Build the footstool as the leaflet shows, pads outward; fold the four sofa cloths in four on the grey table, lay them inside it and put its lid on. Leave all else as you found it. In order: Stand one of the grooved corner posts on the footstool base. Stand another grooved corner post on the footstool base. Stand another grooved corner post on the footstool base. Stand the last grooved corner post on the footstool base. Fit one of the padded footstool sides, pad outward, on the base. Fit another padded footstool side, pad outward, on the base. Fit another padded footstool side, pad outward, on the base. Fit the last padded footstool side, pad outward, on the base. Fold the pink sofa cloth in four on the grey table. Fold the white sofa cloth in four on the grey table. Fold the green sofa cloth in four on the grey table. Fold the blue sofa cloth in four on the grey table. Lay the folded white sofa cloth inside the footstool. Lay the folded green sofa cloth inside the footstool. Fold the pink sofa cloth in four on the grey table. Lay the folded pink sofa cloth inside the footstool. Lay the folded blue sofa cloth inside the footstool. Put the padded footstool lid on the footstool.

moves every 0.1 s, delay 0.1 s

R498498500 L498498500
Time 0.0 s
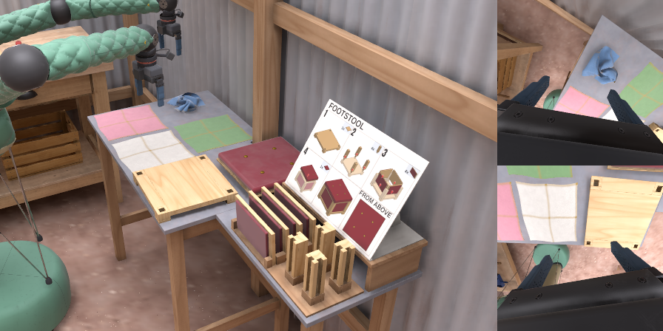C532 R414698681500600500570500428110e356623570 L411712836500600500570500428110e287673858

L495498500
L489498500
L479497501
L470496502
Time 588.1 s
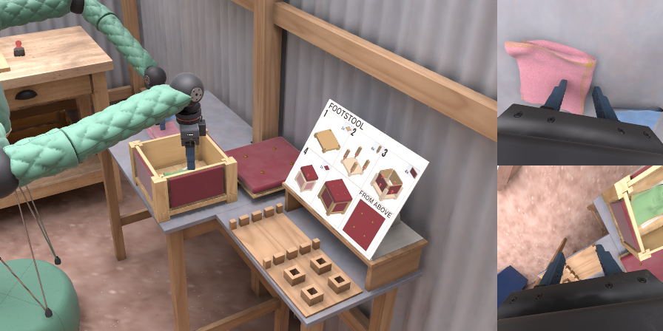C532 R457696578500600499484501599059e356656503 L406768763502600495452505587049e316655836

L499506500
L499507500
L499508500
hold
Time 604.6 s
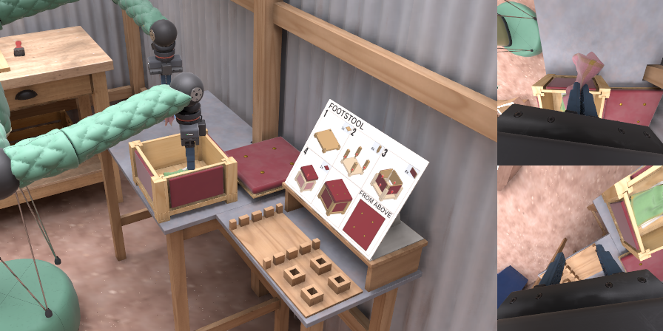C532 R457696578500600499484501599059e356655503 L426698695496600506598502522003e350623791

L504497481501514502500
L503498483501514502500
L503500483501514502500
L503500484501514502500
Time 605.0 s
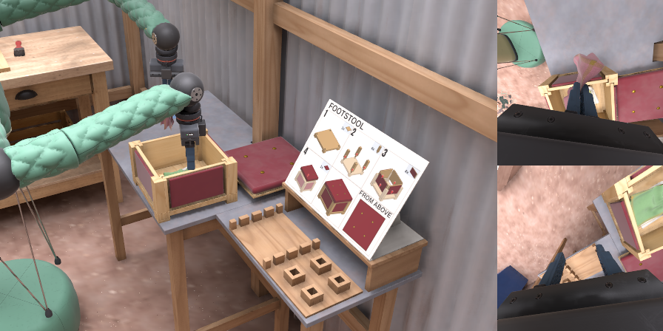C532 R457696578500600499484501599059e356655503 L428697687495600508600505501003e355624783

L503501483501514503500
L503501483501513503500
L503501483501514503500
L503501484501514503500
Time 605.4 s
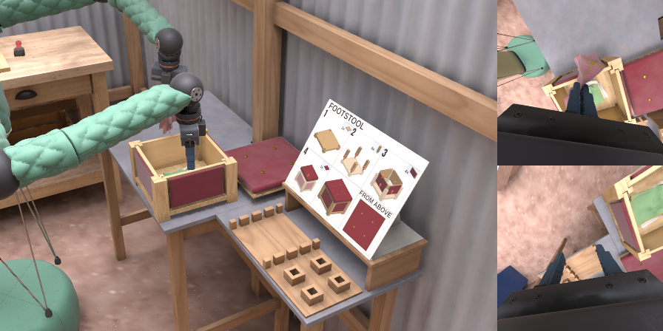C532 R457696578500600499484501599059e356655503 L430698680492599511598510480003e359626775

L503501484501514503500
L502500484501513502500
L503500484501514502500
L503500484501514503500
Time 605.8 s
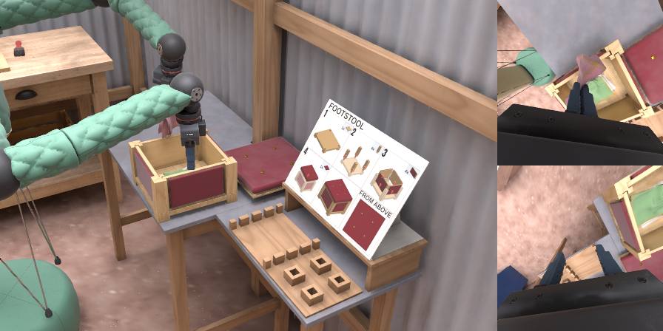C532 R457696578500600499484501599059e356655503 L432700673490598514591515461003e362627766

L503501483501514503500
L503501483501514503500
L503501484501514503500
L503501485501513503500
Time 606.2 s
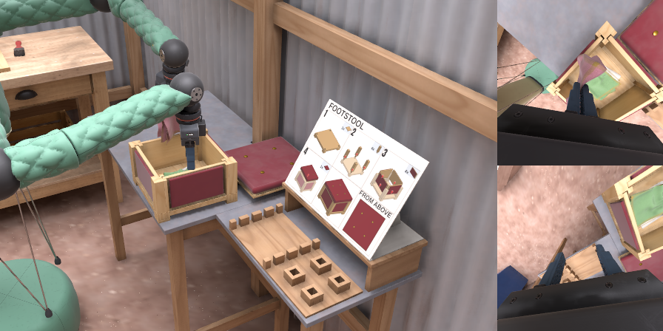C532 R457696578500600499484501599059e356655503 L435701665488598518580520443003e365629757

L502505487501513503500
L502509488501514503500
L500515492502514504500
L499520496502513504500
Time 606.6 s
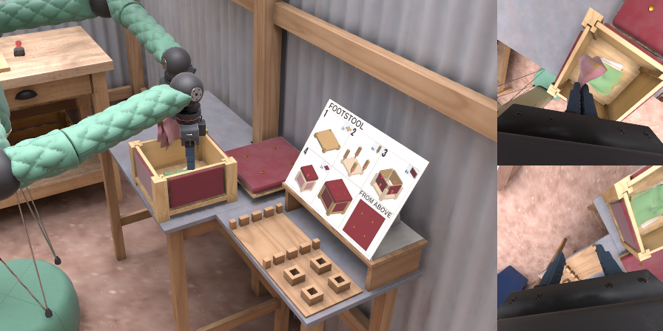C532 R457696578500600499484501599059e356655503 L436705660487597523566525429003e366632749

L498526498502513505500
L498528500502512505500
L497527501502511505500
L497522502501509504500
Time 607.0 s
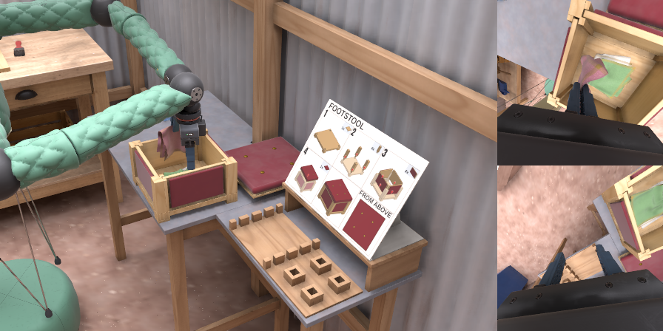C532 R457696578500600499484501599059e356655503 L436717660484595528550532419003e368639744

L497516502501507502500
L498510501501505501500
L498504500
hold
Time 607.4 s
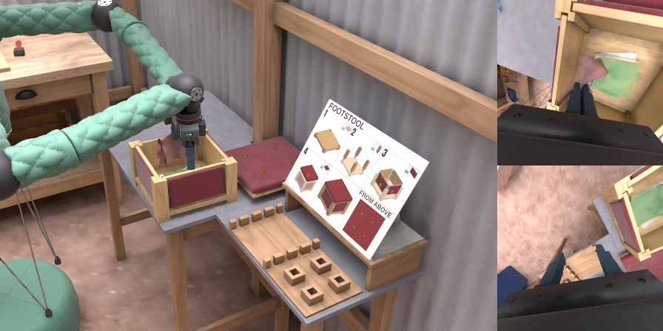C532 R457696578500600499484501599059e356655503 L435723660484594530543534416003e368642743

hold
hold
hold
hold
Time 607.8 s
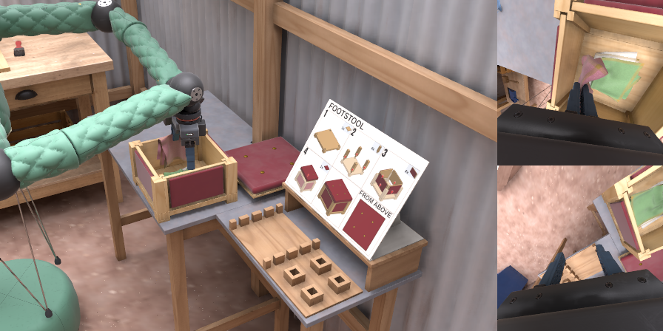C532 R457696578500600499484501599059e356655503 L435723660484594530543534416003e368642743

hold
hold
hold
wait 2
L498499503500500501500
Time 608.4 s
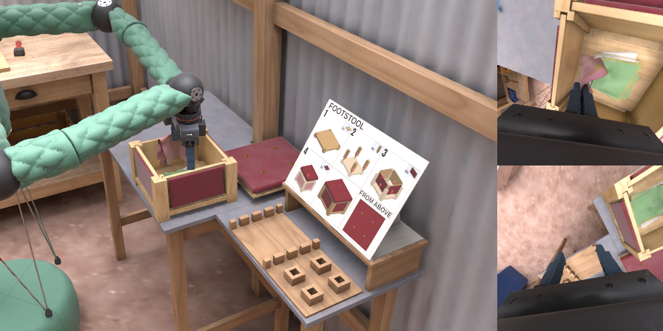C532 R457696578500600499484501599059e356655503 L435723660484594530543534416003e368642743

L496500506
L495502509501501501500
L494504511502501501500
L493506513502500501500
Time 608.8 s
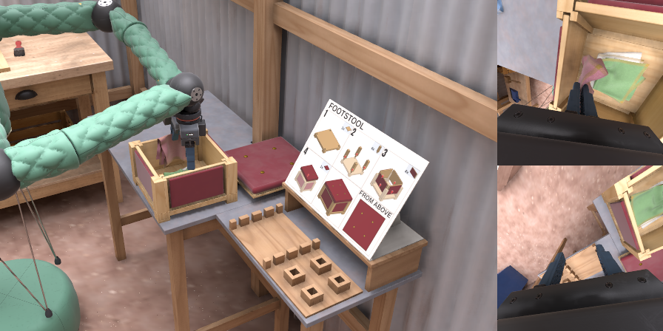C532 R457696578500600499484501599059e356655503 L434724663483593532541536416003e368643745

L493508513
L495512509
L497513502
L502509493498500499500
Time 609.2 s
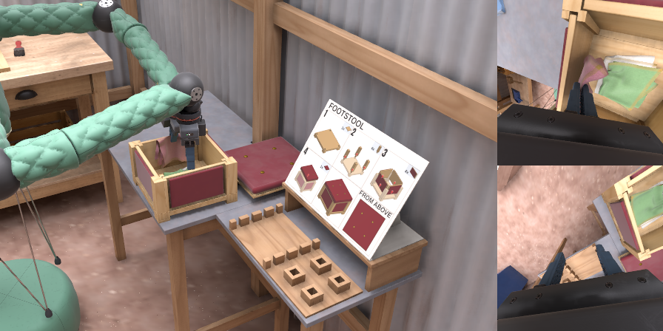C532 R457696578500600499484501599059e356655503 L432729667482593532541537417003e368645747

L506504486496500498500
L508501482495500497500
L508501482495500497500
L508503484494500497500
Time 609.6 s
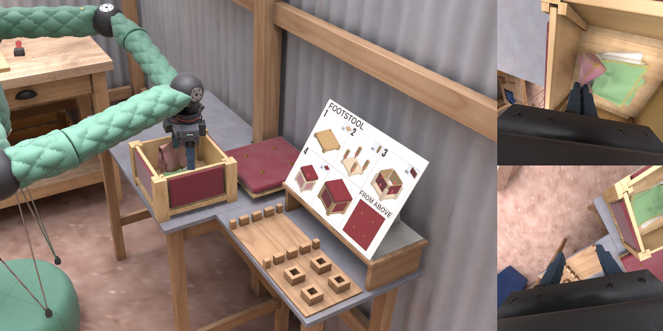C532 R457696578500600499484501599059e356655503 L436731660485595526543530415003e368648744

L507506484494500496500
L507507485494500496500
L507508484494500496500
L507511486494500496500
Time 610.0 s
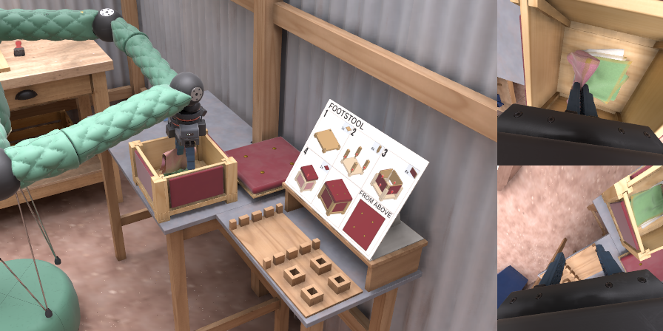C532 R457696578500600499484501599059e356655503 L440735653490598518544521413003e368652741

L506513487494500496500
L505513488494500497500
L505514488494500497500
L505514490494500497500
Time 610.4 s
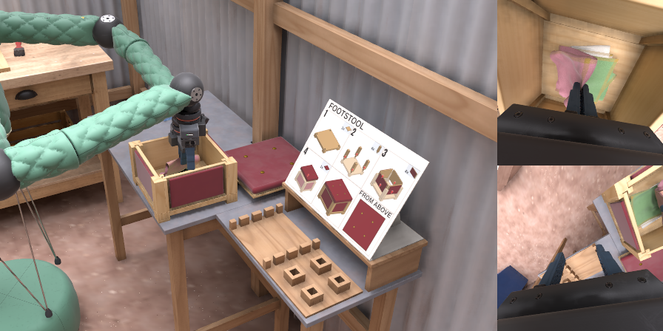C532 R457696578500600499484501599059e356655503 L443741647494599509545511411003e368657739

L504515490494500496500
L503516490495500497500
L503515491495500497500
L502513493496500497500
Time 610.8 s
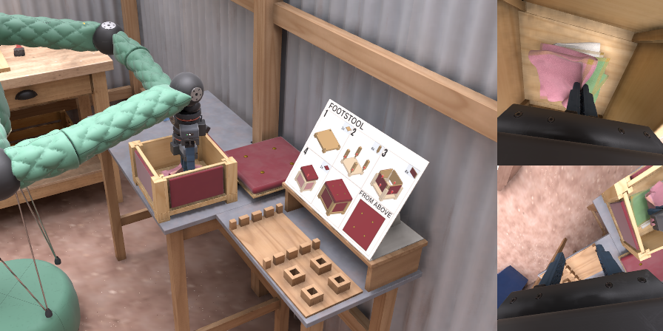C532 R457696578500600499484501599059e356655503 L445749643498600502545502411003e368663739

L501512496497500498500
L500508498
L499505499499500499500
hold
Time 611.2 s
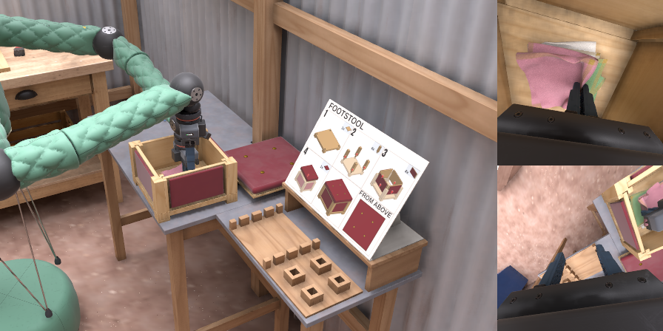C532 R457696578500600499484501599059e356655503 L446753641500600499545499411003e368666738

L499500500
hold
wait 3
L498497501
hold
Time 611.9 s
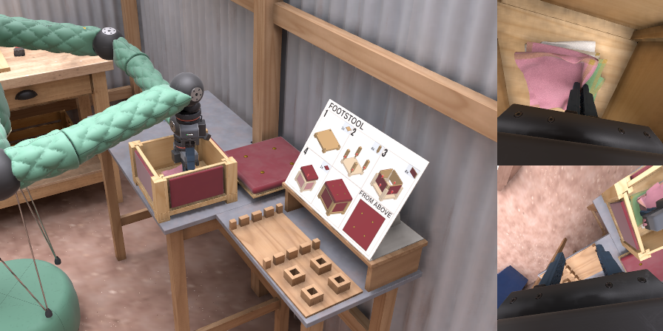C532 R457696578500600499484501599059e356655503 L446754641500600499545499411003e368667738

hold
hold
L498498500500500500517
hold
hold
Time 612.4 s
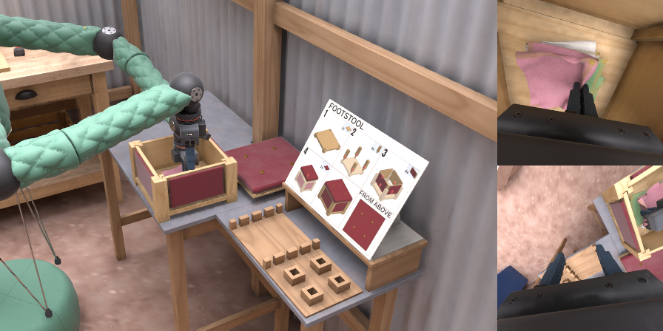C532 R457696578500600499484501599059e356655503 L446753641500600499545499411020e368666738

hold
L498498501500500500524
hold
hold
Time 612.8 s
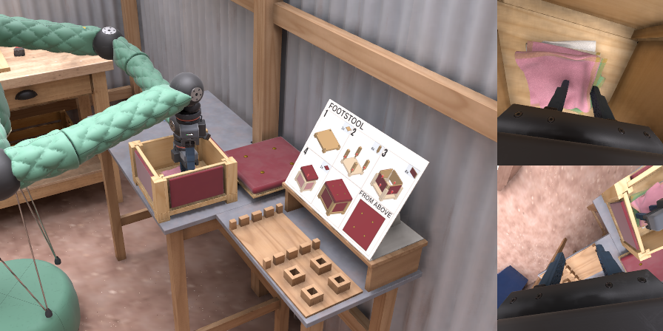C532 R457696578500600499484501599059e356655503 L446753642500600499545499411044e368666738

hold
L499495500
L499491500
L498485501
L498479502
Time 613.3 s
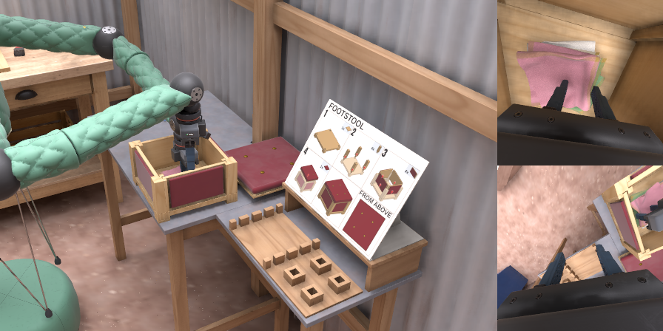C532 R457696578500600499484501599059e356655503 L446751641500600499545499411044e368665739

L497473504501500500500
L495469508
L492468511
L491468515
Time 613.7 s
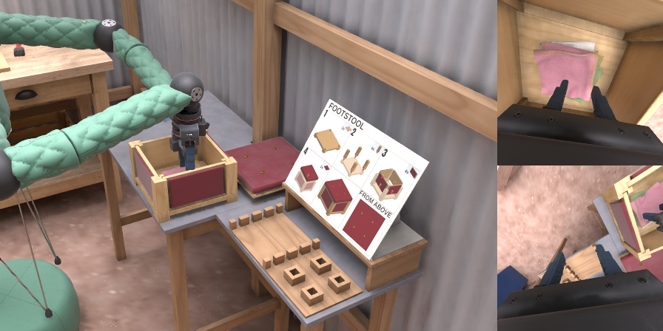C532 R457696578500600499484501599059e356655503 L445740644500600500545500411044e368657744

L490468516
L490469517
L490472516
L491474514
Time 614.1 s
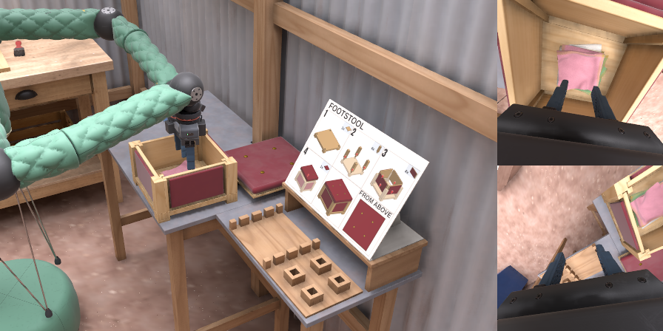C532 R457696578500600499484501599059e356655503 L441727650500600500545500411044e367649754

L493479511
L495485507
L496491505
L497495503
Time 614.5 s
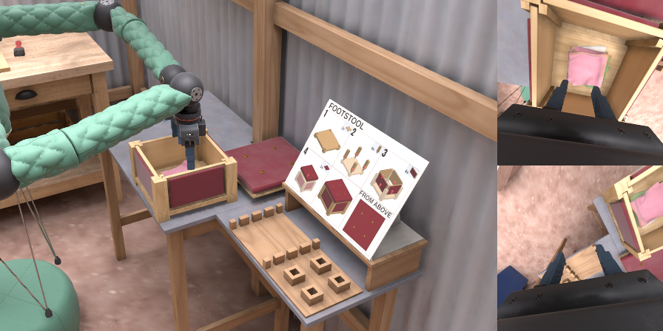C532 R457696578500600499484501599059e356655503 L439720654500600500545500411044e366646758

hold
hold
hold
L496498505
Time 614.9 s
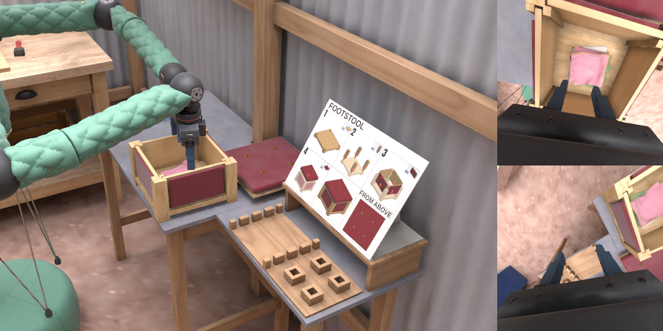C532 R457696578500600499484501599059e356655503 L439719655500600500545500411044e366646758

L494496512
L491495521
L488494528500499500500
L486492535500498500500e492495526
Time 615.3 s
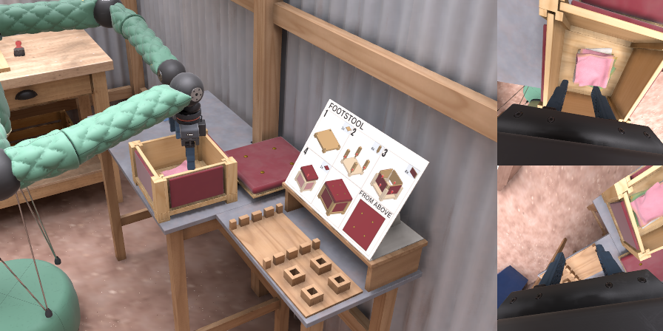C532 R457696578500600499484501599059e356655503 L436718663500600500546500411044e363644767

L484491540500498500500
L484492543500498500500
L484496542
L486498544500498501500
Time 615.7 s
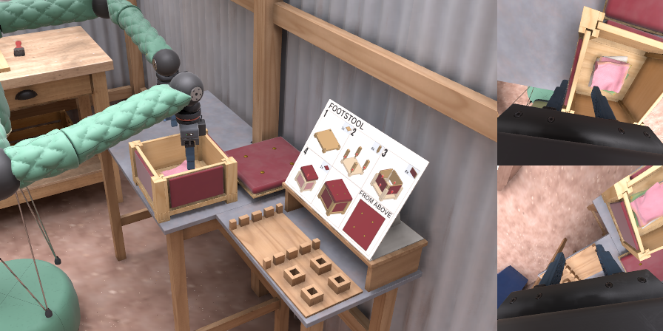C532 R457696578500600499484501599059e356656503 L430716680501600500548499412044e357641784

L487501543500498501500
L488503544500497500500
L489505544500497500500
L489505545500497500500
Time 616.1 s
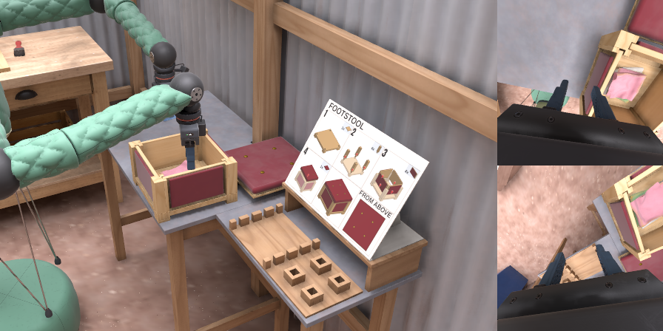C532 R457696578500600499484501599059e356656503 L425717699500600499551499414044e349641799

L489505543499498500500
L490506544499498500500e482504526
L490506544500497500500e482503524
L490505544500497500500
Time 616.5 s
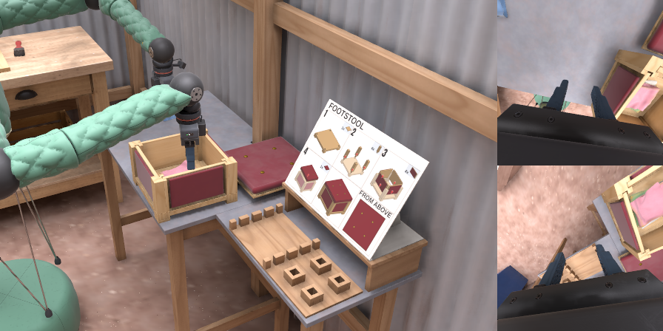C532 R457696578500600499484501599059e356656503 L421720718501600499555498416044e339642813

L489506542500498500500
L489506544500498500500
L489506545499497500500
L489505543499497500500
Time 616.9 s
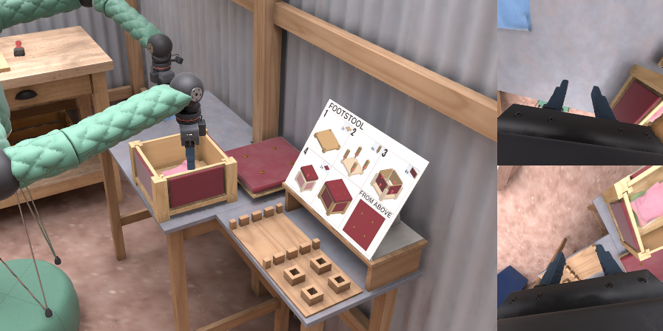C532 R457696578500600499484500599059e356656503 L417724736501600498558498418044e328644826

L490505543500497500500
L490506543500497500500e480505518
Re506494503 L490506544e478504518
L489507543500498499500e478504517
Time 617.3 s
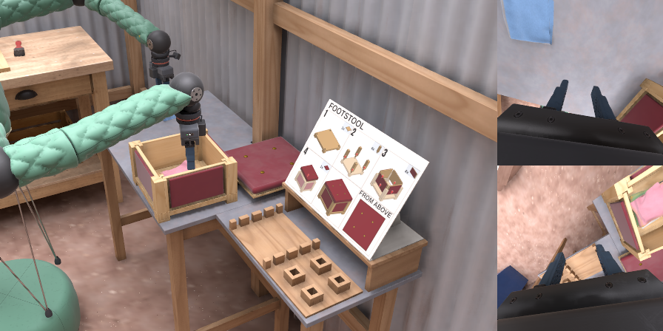C532 R457695578500600499484501599059e356655503 L413726755501600497561497420044e316645836

L489512542500497499500
L490512541
L490516540500498500500
L489520539500498500500
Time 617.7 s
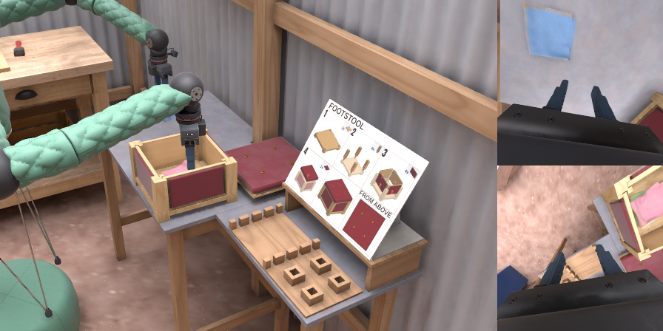C532 R457696578500600499484501599059e356656503 L409733773502600497563496423044e305648843

L490521537500498500500
L490522537500498500500e486510508
L490522538500498499500
L490522538500498499500
